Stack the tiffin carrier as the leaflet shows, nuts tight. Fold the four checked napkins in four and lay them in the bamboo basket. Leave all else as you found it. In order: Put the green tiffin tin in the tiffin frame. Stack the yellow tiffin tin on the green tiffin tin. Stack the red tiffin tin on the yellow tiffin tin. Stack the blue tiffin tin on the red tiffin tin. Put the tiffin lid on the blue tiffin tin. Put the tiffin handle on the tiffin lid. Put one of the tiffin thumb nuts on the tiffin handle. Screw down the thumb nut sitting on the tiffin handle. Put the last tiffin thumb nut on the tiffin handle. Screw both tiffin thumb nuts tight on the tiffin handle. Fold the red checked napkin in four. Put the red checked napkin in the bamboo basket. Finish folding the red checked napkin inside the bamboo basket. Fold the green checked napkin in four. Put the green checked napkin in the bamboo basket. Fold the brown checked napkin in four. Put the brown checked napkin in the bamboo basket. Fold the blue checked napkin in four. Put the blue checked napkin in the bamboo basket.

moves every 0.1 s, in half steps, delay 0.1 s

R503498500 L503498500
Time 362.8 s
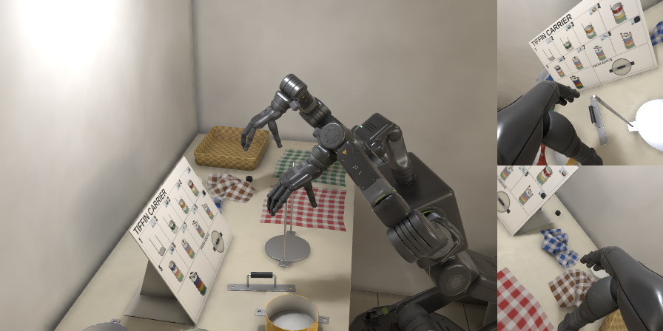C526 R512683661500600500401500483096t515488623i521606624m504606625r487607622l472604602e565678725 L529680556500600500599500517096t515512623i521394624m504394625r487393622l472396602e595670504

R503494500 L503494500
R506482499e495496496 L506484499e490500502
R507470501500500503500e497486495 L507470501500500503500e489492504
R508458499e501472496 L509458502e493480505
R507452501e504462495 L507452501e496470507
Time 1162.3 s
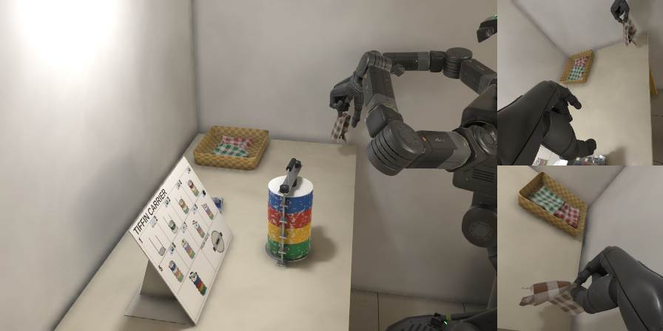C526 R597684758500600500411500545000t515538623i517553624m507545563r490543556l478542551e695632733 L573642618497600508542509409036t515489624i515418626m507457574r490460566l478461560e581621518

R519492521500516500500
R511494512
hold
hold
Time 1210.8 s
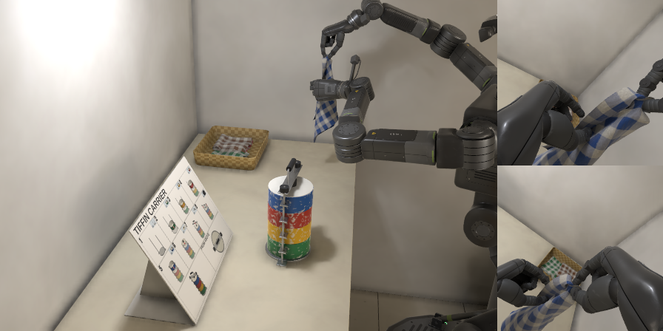C526 R572622724479598503404479517000t516539623i520553624m506545563r489543556l478542551e678609719 L566649717494526596600500506009t515470625i516436625m506456575r490460566l478461560e574655599

L503532500e509536502
L501532498e509538502
L501532498e507532501
L500530497e504522498
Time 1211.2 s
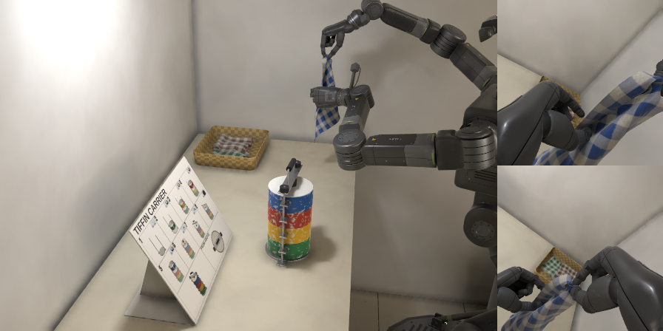C526 R572622724479598503404479517000t516539623i520553624m506545563r489543556l478542551e678609719 L566656718494526596600500506009t515470625i516436625m506456575r490460566l478461560e575662599

L501532496e504520495
L498532493
L498532493e508530494
L495526493e509532495
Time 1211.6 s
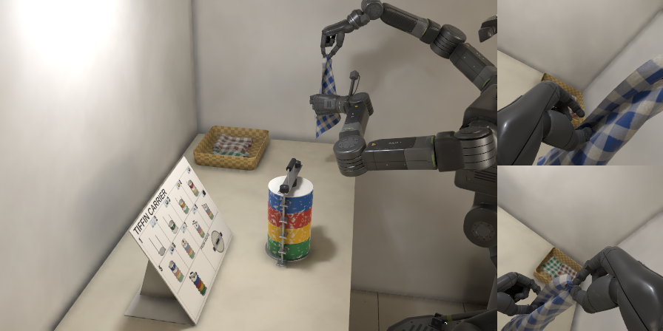C526 R572622724479598503404479517000t516539623i520553624m506545563r489543556l478542551e678609719 L566662717494526596600500506009t515470625i516436625m506456575r490460566l478461560e576666598

L498516496e510528498
L499508494
hold
hold
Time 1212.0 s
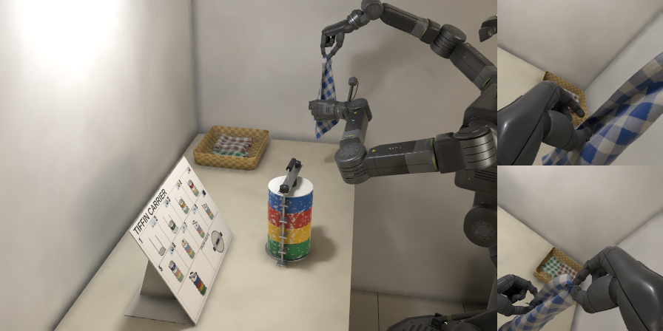C526 R572622724479598503404479517000t516539623i520553624m506545563r489543556l478542551e678609719 L565666717494526596600500506009t515470625i516436625m506456575r490460566l478461560e577670597

hold
hold
hold
hold
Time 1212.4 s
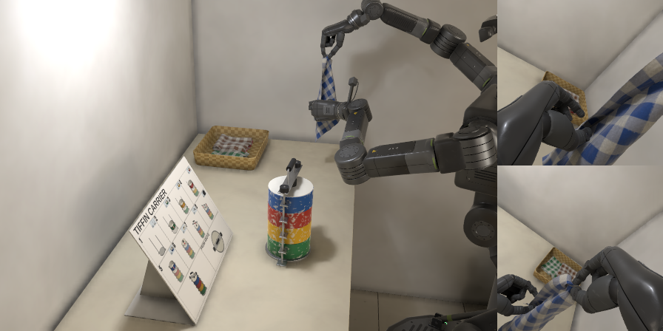C526 R572622724479598503404479517000t516539623i520553624m506545563r489543556l478542551e678609719 L565666717494526596600500506009t515470625i516436625m506456575r490460566l478461560e577670597

L501496498
hold
L501498498
L500504497
L500512497
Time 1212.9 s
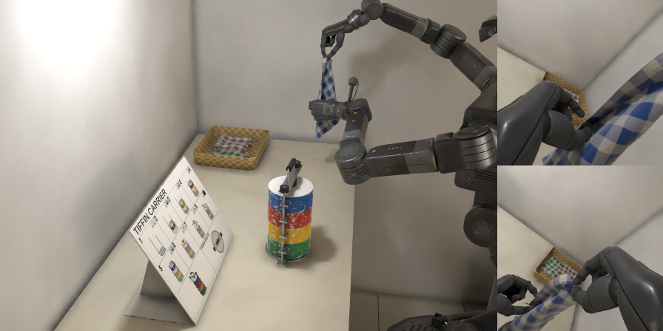C526 R572622724479598503404479517000t516539623i520553624m506545563r489543556l478542551e678609719 L565666717494526596600500506009t515470625i516436625m506456575r490460566l478461560e577670598

L497522497
L497530497
L496532499
L498530499
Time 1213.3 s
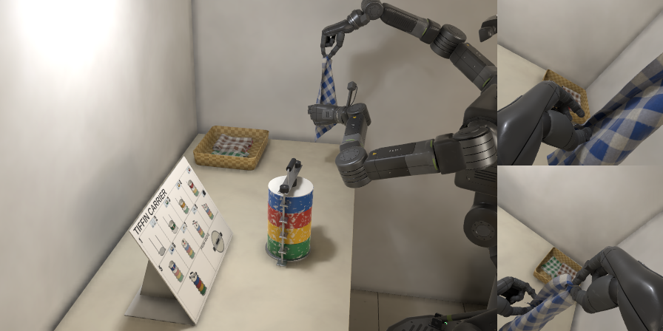C526 R572622724479598503404479517000t516539623i520553624m506545563r489543556l478542551e678609719 L564672717494526596600500506009t515470625i516436625m506456575r490460566l478461560e578673597

L498524499
L500516497
L500508497e500500500
Le497496500
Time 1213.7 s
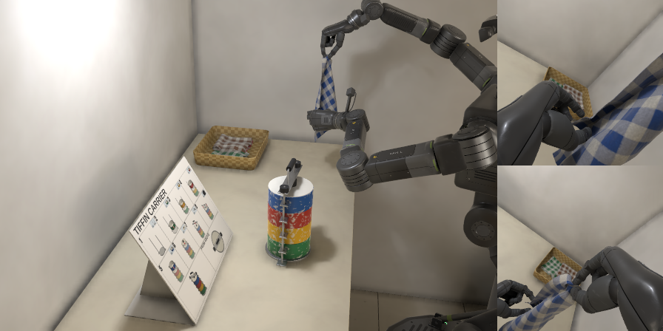C526 R572622724479598503404479517000t516539623i520553624m506545563r489543556l478542551e678609719 L564676717494526596600500506009t515470625i516436625m506456575r490460566l478461560e579675597

hold
hold
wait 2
Lt500494500i500505500
hold
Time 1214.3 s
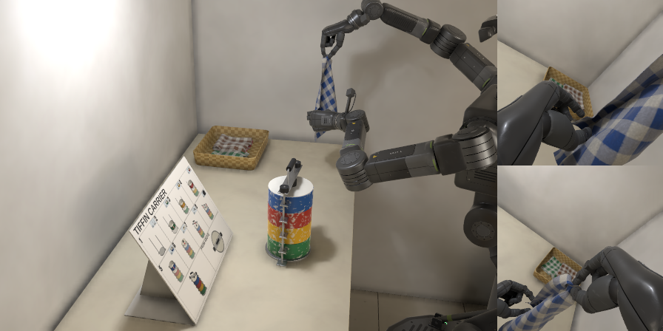C526 R572622724479598503404479517000t516539623i520553624m506545563r489543556l478542551e678609719 L564676717494526596600500506006t515468625i516438626m506456575r490460566l478461560e579675596

Lt499494500i500506500
Lt500494500i501506500
Lt500494500i501505500
Lt500494500i501506500
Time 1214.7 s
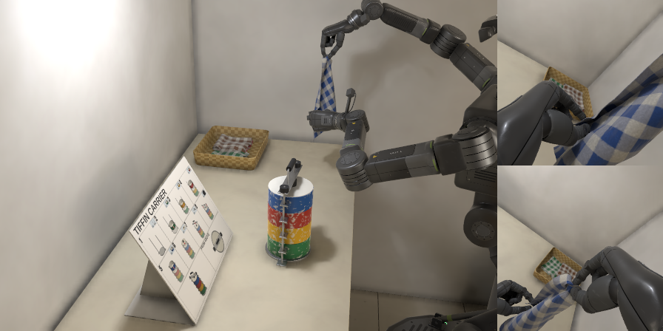C526 R572622724479598503404479517000t516539623i520553624m506545563r489543556l478542551e678609719 L564676717494526596600500506000t515462625i516444626m506456575r490460566l478461560e579675596

Lt500494500i501506500
Lt500493500i501506499
Li501507498
Lt501492497i501508497
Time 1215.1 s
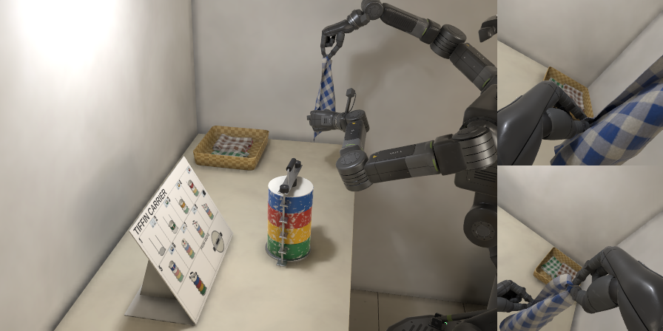C526 R572622724479598503404479517000t516539623i520553624m506545563r489543556l478542551e678609719 L564676717494526596600500506000t515459626i517446626m506456575r490460566l478461560e579675596

Lt501482494i502518493m500500497r500500498l501500498
Lt502474490i504525489r500500497
Lt503473489i505527488m500500497l501499497
Lm501500497r500500497
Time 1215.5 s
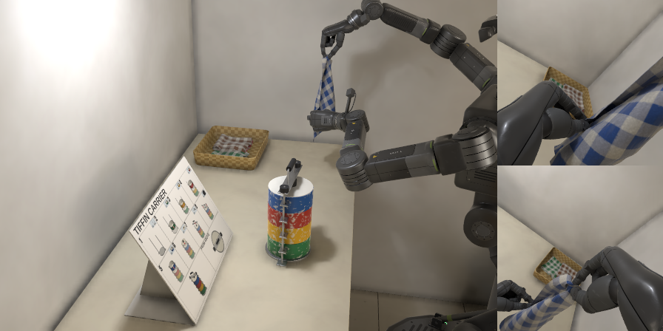C526 R572622724479598503404479517000t516539623i520553624m506545563r489543556l478542551e678609719 L564676717494526596600500506000t514459626i516446626m506456572r490460564l479461557e579675596

Lm501500497r500500497l501500498
Lm500500497l500500498
Lm500500497r500500497l500500498
Lm500500497l500500498
Lm500500497r500499497l500499498
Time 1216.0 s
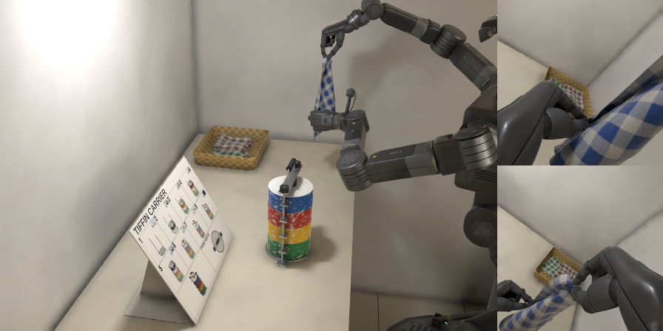C526 R572622724479598503404479517000t516539623i520553624m506545563r489543556l478542551e678609719 L564676717494526596600500506000t515459626i517447626m506456568r490460560l479460554e579675596

Lm500500497l500499498
Lm500500497r500499498l500499498
Lm500499498r500499498l500499498
L500496497m500499498
R503500500500504500500 L494496492496504502500r500499499
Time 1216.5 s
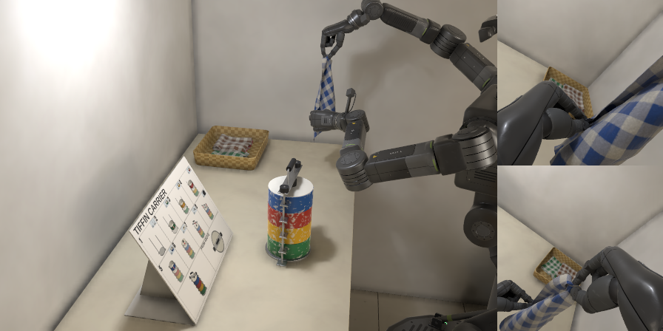C526 R572622724479598503404479517000t516539623i520553624m506545563r489543556l478542551e678609719 L564676717494526596600500506000t515459626i517447626m506455563r490459557l478459551e579675596

R503504503500506500500 L489496486493508502500r499498499
R503510505500508500500 L482494478487514503500
R503514505498510499500 L477492474483520505500
R505516507498512499500 L475488474481522505500
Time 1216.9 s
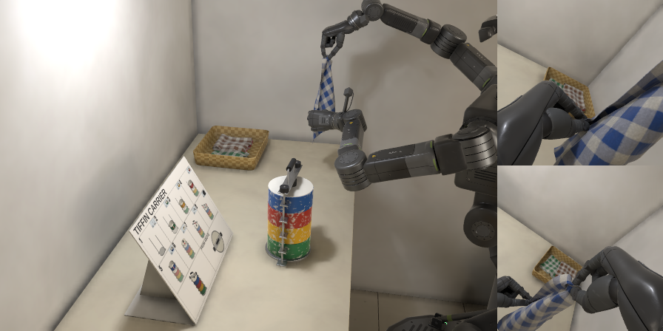C526 R572624725480598504404479521000t516539623i520553624m506545563r489543556l478542551e678609720 L562676715500532595600501500000t515459626i517447626m506455562r490457556l478458551e575671591

R506516508498514499500e504494501 L475490474481522505500
R505516509498514499500 L475488477482522503500
R507516511498512499500 L476488478481522505500e474440471
R506518508497512497500 L475488480481520508500
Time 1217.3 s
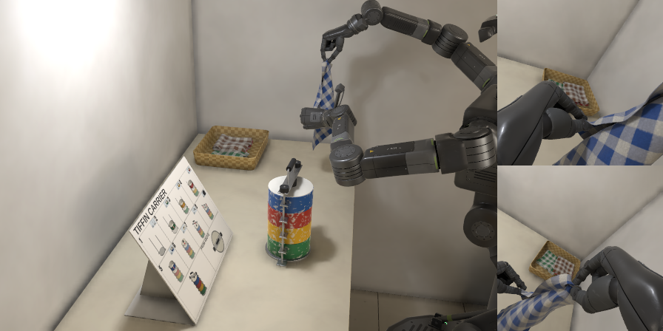C526 R573627727481598504407481530000t516539623i520553624m506545563r489543556l478542551e680609720 L557675710512544589599503485000t515459626i517447626m506455562r489457556l478458551e570661585

R508518509497512497500 L474486481480520509500
R506518508498512499500 L476486483481520510500
R508518509498512499500 L476482483481520510500
R506520508497512500500 L477484484481518510500
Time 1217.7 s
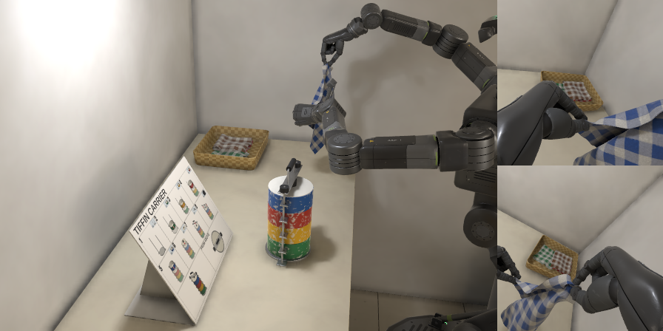C526 R574631729482598504409482538000t516539623i520553624m506545563r489543556l478542551e681610721 L552673706521556580595506471000t515459626i517447626m506455562r489457556l478458551e567650581

R506518508496512499500 L476480485481518510500
R505520509496512499500 L477482487480518512500
R505520509498512499500 L478480489480520512500
R505520509498512499500 L479482494480520512500
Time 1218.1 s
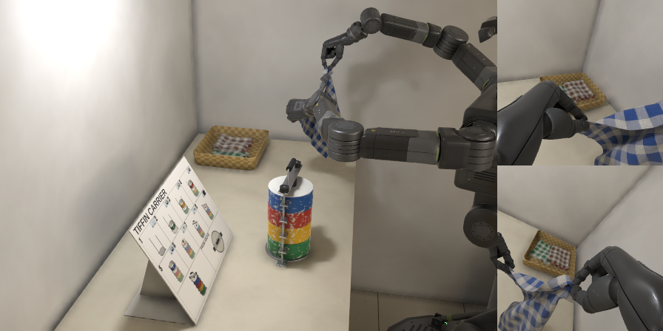C526 R575636731483599503412484545000t516539623i520553624m506545563r489543556l478542551e681611722 L547670703525567569590509458000t515459626i517447626m506455562r489457556l478458551e566641581

R505520507498512499500 L480480496481518513500e507464516
R504522508497514500500 L483482496483516514500
R503524505497512500500 L483480496483516517500
R503524505497512500500 L484484497483516517500
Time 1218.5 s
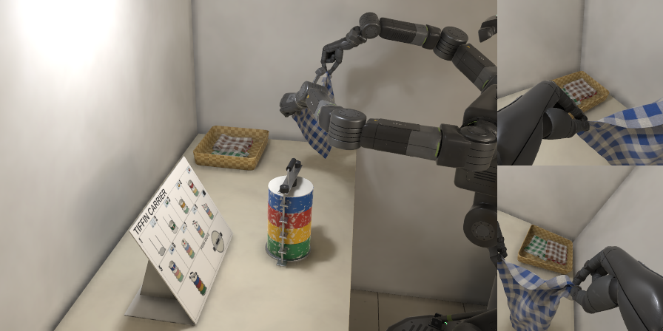C526 R575640733484599503417485553000t516539623i520553624m506545563r489543556l478542551e681612722 L543667702527578557584511447000t515459626i517448626m506455562r489457556l478458551e568635584

R503524505498512499500 L483482499485516519500
R504526508498512499500 L483482499485516519500
R502526507496512499500e496504499 L483480499484516520500
R503526505497512500500 L483480499484516520500
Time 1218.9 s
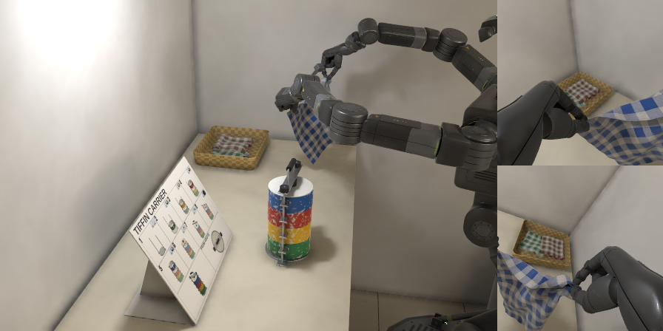C526 R576646735485599502421486560000t516539623i520553624m506545563r489543556l478542551e681613723 L539665702522586546576514436000t515459626i517448626m506455562r489457556l478458551e569633589

R503526505497512500500 L484480500485516519500
R503528505497512500500 L484480500485516519500
R502530507496514499500 L484480500485516519500
R502530504497512500500 L486480501484516520500
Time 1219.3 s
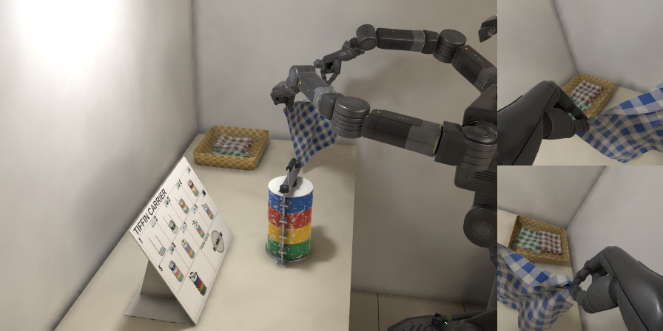C526 R576651736485599501426488567000t516539623i520553624m506545563r489543556l478542551e681615723 L535662702515593534567516427000t515459626i517448626m506455562r489457556l478458551e572630595

R502530504498512499500 L487480500486514520500
R502522501498510499500 L492482501489512517500
R502514501498508499500 L494488501491508511500
L498492499
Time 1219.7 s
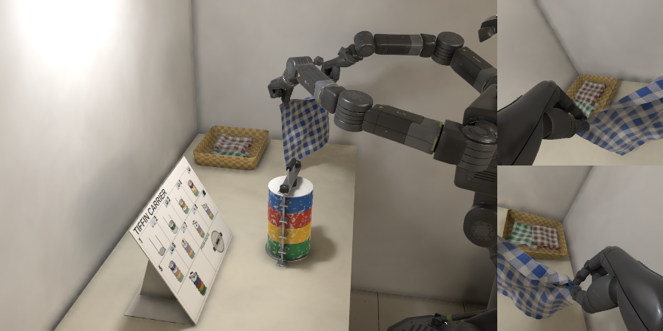C526 R576657737485599501432490572000t516539623i520553624m506545563r489543556l478542551e679616723 L532658702507597524558516420000t515459626i517448626m506455562r489457556l478458551e575628600

R501502498
hold
hold
hold
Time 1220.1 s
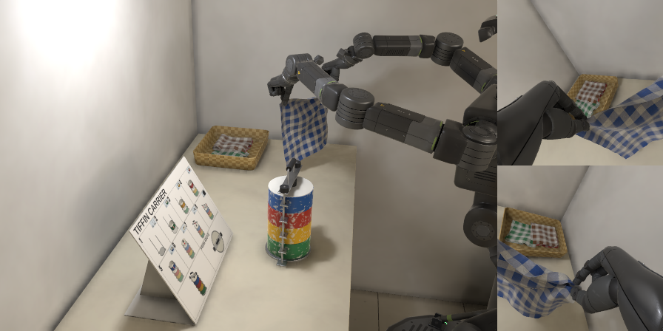C526 R576658738486599500432490573000t516539623i520553624m506545563r489543556l478542551e679617723 L532658702506597523557515419000t515459626i517448626m506455562r489457556l478458551e575628601

hold
hold
hold
hold
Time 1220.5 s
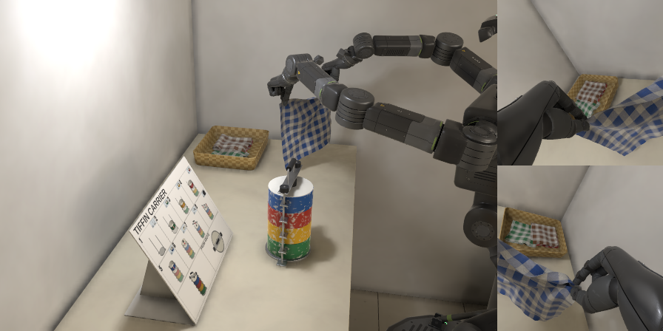C526 R576658738486599500432490573000t516539623i520553624m506545563r489543556l478542551e679617723 L532658702506597523557515419000t515459626i517448626m506455562r489457556l478458551e575628601

hold
hold
hold
hold
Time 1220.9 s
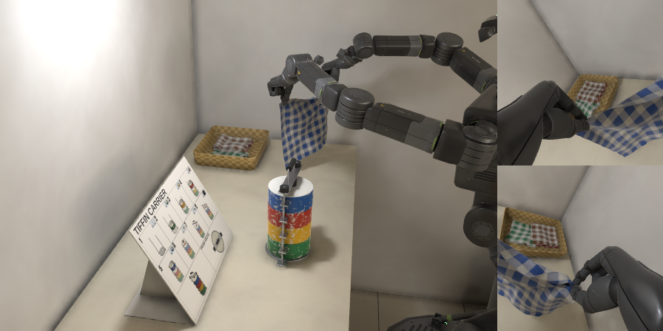C526 R576658737486599500432490573000t516539623i520553624m506545563r489543556l478542551e679617723 L532658702506597523557515419000t515459626i517448626m506455562r489457556l478458551e575628601

hold
hold
hold
hold
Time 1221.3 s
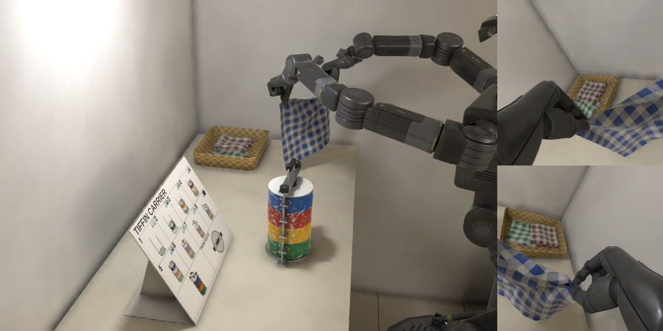C526 R576658737486599500432490573000t516539623i520553624m506545563r489543556l478542551e679617723 L532658702506597523557515419000t515459626i517448626m506455562r489457556l478458551e575628601

hold
hold
hold
hold
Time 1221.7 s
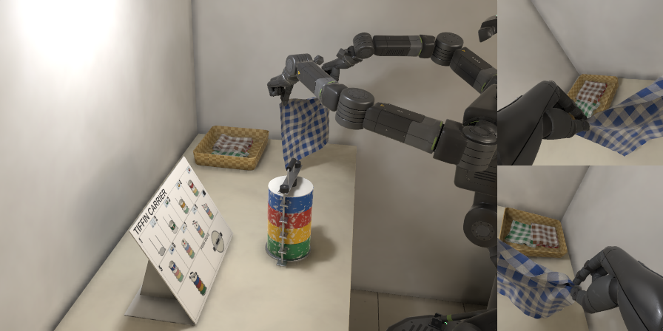C526 R576658737486599500432490573000t516539623i520553624m506545563r489543556l478542551e679617723 L532658702506597523557515419000t515459626i517448626m506455562r489457556l478458551e575628601

hold
hold
R500506500 L498500499499500502500
R500514503 L496504499
